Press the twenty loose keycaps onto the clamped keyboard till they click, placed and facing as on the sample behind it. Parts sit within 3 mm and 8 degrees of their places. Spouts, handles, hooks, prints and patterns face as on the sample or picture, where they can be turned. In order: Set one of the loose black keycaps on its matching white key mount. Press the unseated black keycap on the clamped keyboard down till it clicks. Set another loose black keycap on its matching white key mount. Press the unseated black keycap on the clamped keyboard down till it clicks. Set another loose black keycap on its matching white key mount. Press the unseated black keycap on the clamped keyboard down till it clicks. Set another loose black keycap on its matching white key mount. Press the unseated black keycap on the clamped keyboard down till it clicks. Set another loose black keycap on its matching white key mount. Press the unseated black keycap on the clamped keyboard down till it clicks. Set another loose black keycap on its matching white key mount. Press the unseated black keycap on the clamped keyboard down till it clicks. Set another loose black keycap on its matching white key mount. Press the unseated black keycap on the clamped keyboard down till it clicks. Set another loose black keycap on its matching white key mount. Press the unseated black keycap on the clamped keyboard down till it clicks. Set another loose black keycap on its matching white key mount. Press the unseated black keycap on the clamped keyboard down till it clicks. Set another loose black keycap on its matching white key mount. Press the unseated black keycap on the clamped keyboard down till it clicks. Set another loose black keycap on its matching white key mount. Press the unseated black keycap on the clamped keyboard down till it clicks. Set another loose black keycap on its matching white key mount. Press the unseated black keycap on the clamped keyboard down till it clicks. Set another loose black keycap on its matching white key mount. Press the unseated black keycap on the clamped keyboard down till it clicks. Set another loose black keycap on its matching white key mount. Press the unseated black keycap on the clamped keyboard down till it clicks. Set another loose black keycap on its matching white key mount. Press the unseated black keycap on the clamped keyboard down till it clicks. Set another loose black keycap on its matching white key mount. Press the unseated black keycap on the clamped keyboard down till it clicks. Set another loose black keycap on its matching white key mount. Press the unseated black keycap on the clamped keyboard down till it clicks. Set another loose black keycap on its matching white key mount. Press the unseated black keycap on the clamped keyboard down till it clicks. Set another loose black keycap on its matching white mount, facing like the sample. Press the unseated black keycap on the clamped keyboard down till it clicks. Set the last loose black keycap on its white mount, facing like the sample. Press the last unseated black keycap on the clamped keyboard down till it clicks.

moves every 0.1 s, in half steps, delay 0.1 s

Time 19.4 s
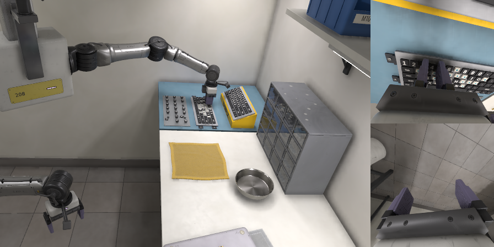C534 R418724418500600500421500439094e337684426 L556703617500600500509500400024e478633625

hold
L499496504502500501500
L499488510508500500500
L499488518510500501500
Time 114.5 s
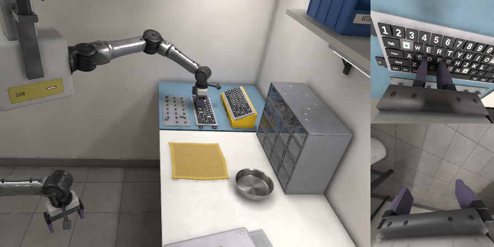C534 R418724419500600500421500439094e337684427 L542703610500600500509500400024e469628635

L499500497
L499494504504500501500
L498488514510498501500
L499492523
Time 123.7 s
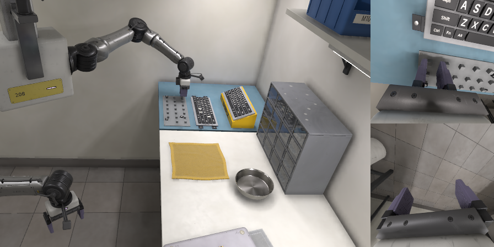C534 R418724418500600500421500439094e337684427 L513699626501600501509501400024e444617652

L403506497e433480527
L421510497
L447516496
L473516498
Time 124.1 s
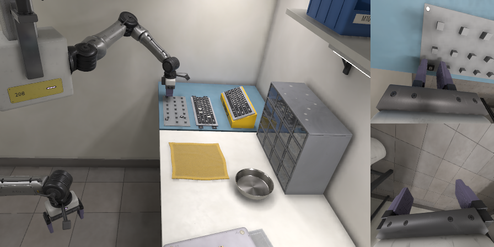C534 R417724418500600500421500439094e337684427 L496701626501600501509501400024e433614657

L494512500
L499510502
L500506500
hold
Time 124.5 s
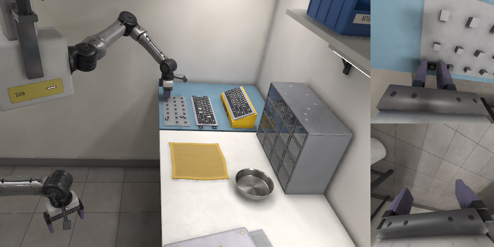C534 R418724418500600500421500439094e337684427 L495703626500600500509500400024e433614657

hold
L502500501500500500476
hold
hold
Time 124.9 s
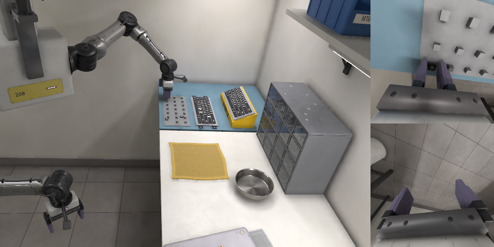C534 R418724418500600500421500439094e337684427 L495703626500600500509500400021e433614657

hold
hold
hold
hold
L500490500
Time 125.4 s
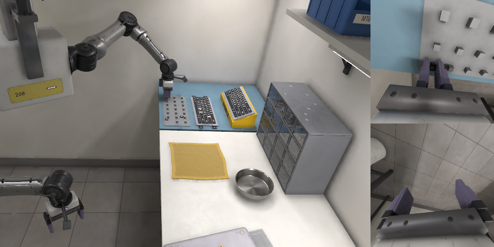C534 R418724418500600500421500439094e337684427 L495703626500600500509500400015e433614657

L503482497
L520480489
L540484479
L565488466
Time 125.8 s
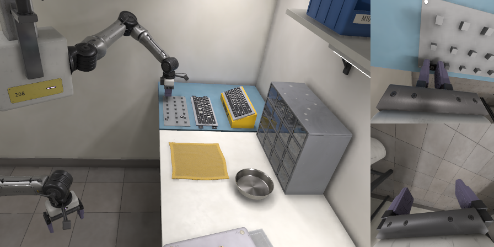C534 R418724418500600500421500439094e337684427 L500700623500600500509500400015e436614656

L580494458e567524473
L586498453e573534468
L586498453
L586500453
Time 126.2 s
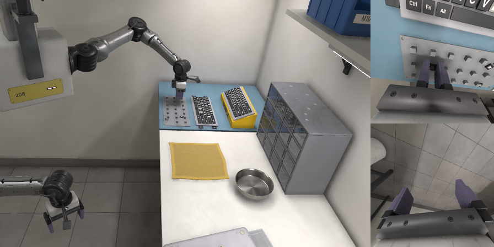C534 R418724418500600500421500439094e337684427 L520699612500600500509500400015e451620649

L587502454
L587502454
L582504456
L565512466
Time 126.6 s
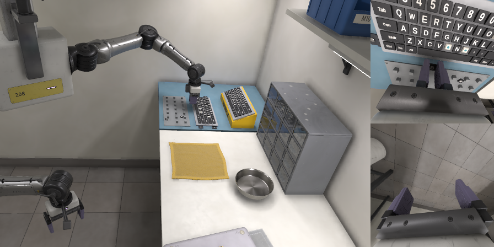C534 R418724418500600500421500439094e337684427 L536699604500600500509500400015e467626637

L545518476
L522520488
L505516497
L499510502
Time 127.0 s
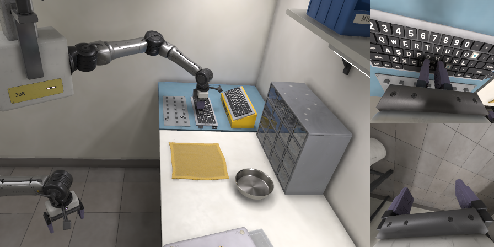C534 R418724418500600500421500439094e337684427 L542703600500600500509500400015e472629631

L499506502
hold
hold
hold
L498502499500500500510
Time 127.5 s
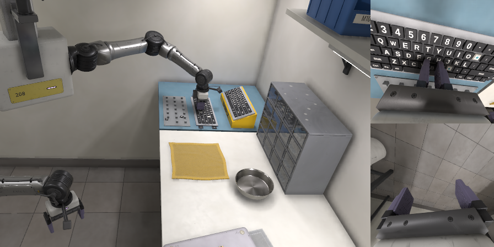C534 R418724418500600500421500439094e337684427 L543703601500600500509500400015e472629631

L498502499500500500509
hold
hold
hold
hold
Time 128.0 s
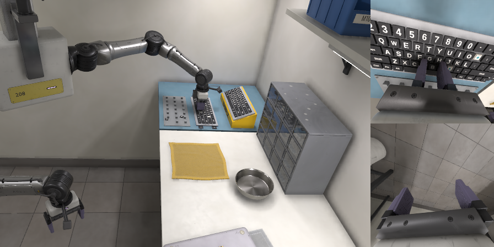C534 R418724418500600500421500439094e337684427 L542703601500600500509500400024e472629631

L500498494496500501500
L502490488492500500500
L503488482492500500500
L503494478
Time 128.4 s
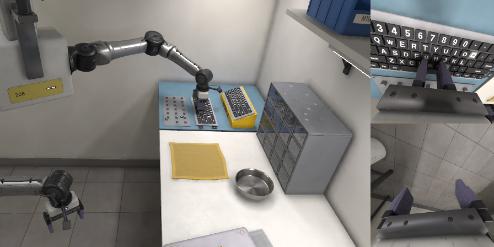C534 R418724418500600500421500439094e337684427 L543702598500600496509496400024e472629631

L502504480498500499500
L501512490
L501520498
L500528500
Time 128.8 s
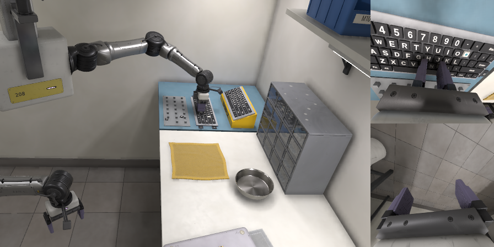C534 R418724418500600500421500439094e337684427 L543703596500600495509495401024e473629630

L500534500
L498534499
hold
hold
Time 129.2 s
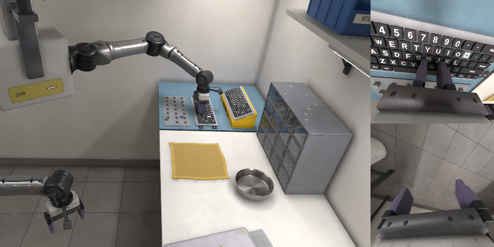C534 R418724418500600500421500439094e337684427 L543703596500600496509496400023e473629630

L499512502503500499506
L496494501506500500500
L478480489504494499500
L458474473501488498500
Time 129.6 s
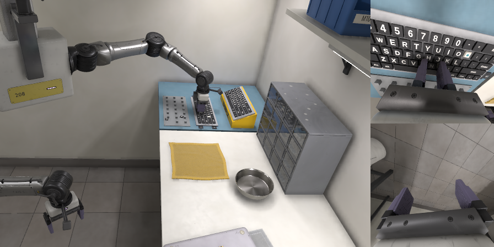C534 R418724418500600500421500439094e337685427 L541702595500600501511501401027e473629631

L438482456498484499500e477490526
L419492444499484502500e475492526
L410500439500484500500e481494519
L414504440500484500500
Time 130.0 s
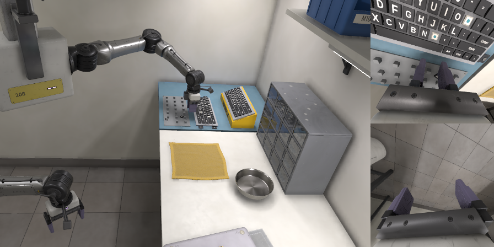C534 R418724418500600500421500439094e337684427 L523699582501600500524500403029e468627636

L433506454499484502500
L455508469499486502500
L478510485500490500500
L492510493
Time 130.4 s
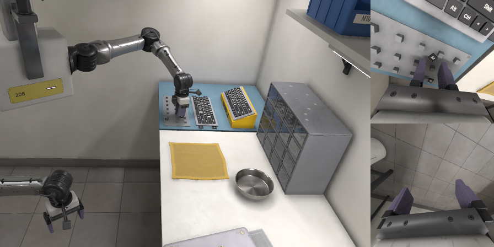C534 R418724418500600500421500439094e337684427 L514701576500600501533500405029e467626637

hold
hold
hold
L500510500
L500518500
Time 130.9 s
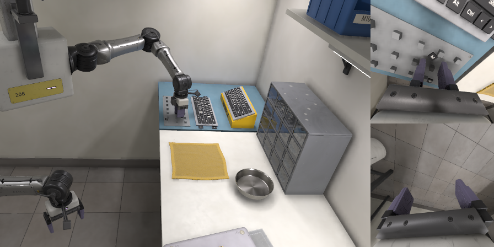C534 R418724418500600500421500439094e337684427 L514702576500600500533500406029e468626636

L501518498
L502514499
L502510501
L499506502
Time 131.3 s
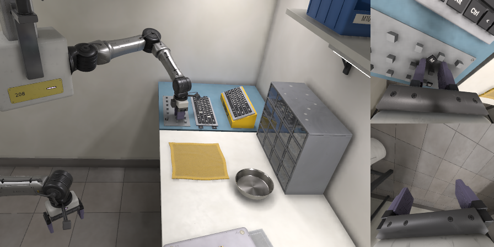C534 R418724418500600500421500439094e337684427 L514705576500600501533500406029e469627635

hold
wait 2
L500500500500500500470
hold
hold
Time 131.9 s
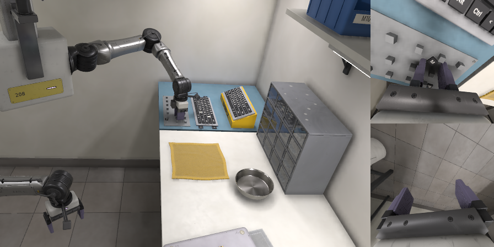C534 R418724418500600500421500439094e337684427 L514706576500600501533500406029e469627635

hold
hold
hold
L500490500
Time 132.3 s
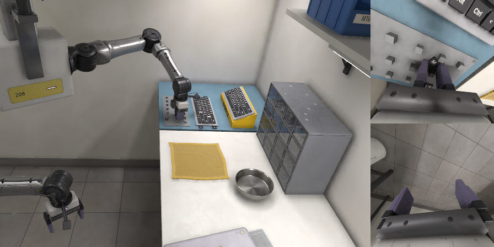C534 R418724418500600500421500439094e337684427 L514706576500600501533500406021e469627635

L500472500
L511464505500494500500
L529472513500480500500
L550484522500472500500
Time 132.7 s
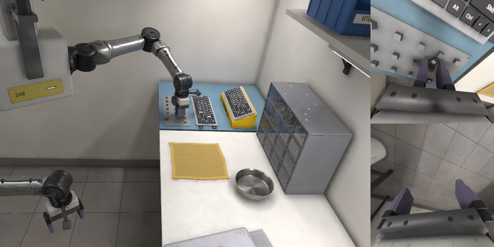C534 R418724418500600500421500439094e337684427 L518699578500600500542500409021e468626636

L568492529500470500500
L579498537500468500500
L582502538500468500500
L572506533500470500500
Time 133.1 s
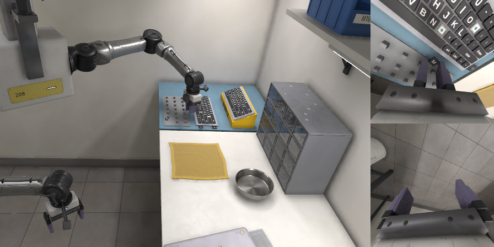C534 R418724418500600500421500439094e337684427 L533699585499600500560501420021e472628632

L551514524501470498500
L531520516501476498500
L513520506
L502514501
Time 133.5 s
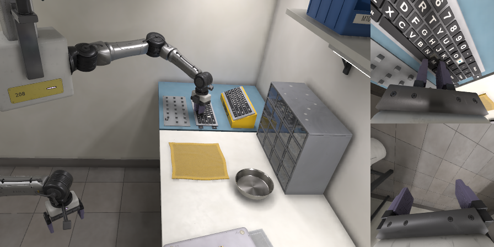C534 R418724418500600500421500439094e337684427 L541702588500600500572500430021e475630628

L500508500
L500504500
hold
hold
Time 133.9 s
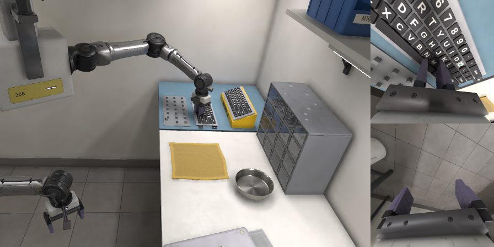C534 R418724418500600500421500439094e337684427 L541703588500600500572500430021e475630628

hold
L498502499
hold
hold
L498502499500500500510
L498502499500500500509
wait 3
